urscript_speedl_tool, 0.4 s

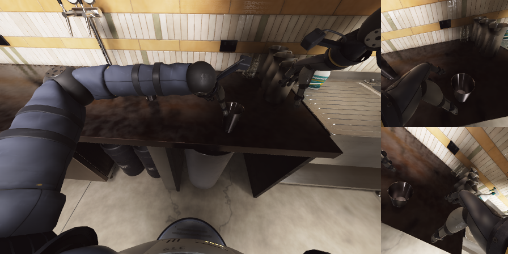R 328 237 370, 0 100 0, 8 0 100, 96, tips 15 -12 123, 21 106 124, 4 106 125, -13 107 122, -28 104 102. L 120 298 400, 48 87 9, 8 6 -100, 96, tips 15 11 124, 23 -99 126, 7 -105 126, -10 -40 67, -21 -39 60. Camera 1392, 0 74 67, 100 0 0

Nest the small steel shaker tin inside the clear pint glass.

speedl(in_tool([0.000, 0.000, 0.000, 0.00, 0.00, 0.00]), a=5) # right
rq_move(0) # right
set_thumb([0.000, 0.000, 0.000]) # right
set_index([0.000, 0.000, 0.000]) # right
set_middle([0.000, 0.000, 0.000]) # right
set_ring([0.000, 0.000, 0.000]) # right
set_little([0.000, 0.000, 0.000]) # right
speedl(in_tool([0.016, -0.009, 0.046, 0.00, 0.02, 0.01]), a=5) # left
rq_move(1) # left
set_thumb([0.000, 0.000, 0.000]) # left
set_index([0.000, 0.000, 0.000]) # left
set_middle([0.000, 0.000, 0.000]) # left
set_ring([0.000, 0.000, 0.000]) # left
set_little([0.000, 0.000, 0.000]) # left
